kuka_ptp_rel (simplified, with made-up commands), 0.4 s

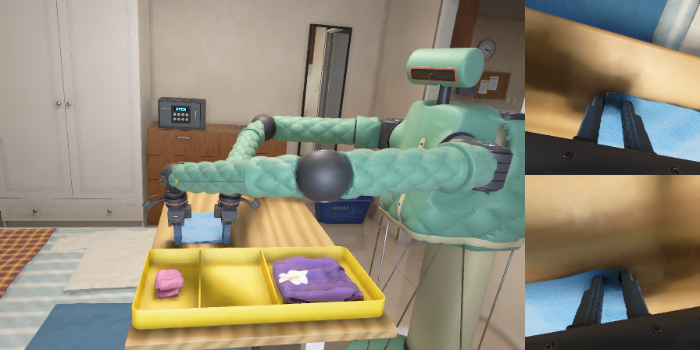R joints 89 23 -100 97 -96 82 -106, 774 33 14, 5 -6 -100, -1 100 -6, 24. L joints 93 21 -106 73 101 -75 -129, 926 38 14, -5 -6 -100, 3 -100 6, 24. Torso joints 625. Base. Camera 862 1107 546, -17 -95 -28, -98 16 7

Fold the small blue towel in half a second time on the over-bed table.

R: PTP_REL {A1 -0.15, A2 0.75, A3 0.19, A4 0.42, A5 -0.11, A6 -0.53, A7 -0.23}
R: GRIP(18.1)
L: PTP_REL {A1 0.06, A2 -0.79, A3 -0.15, A4 -0.54, A5 -0.09, A6 -0.79, A7 0.36}
L: GRIP(18.2)
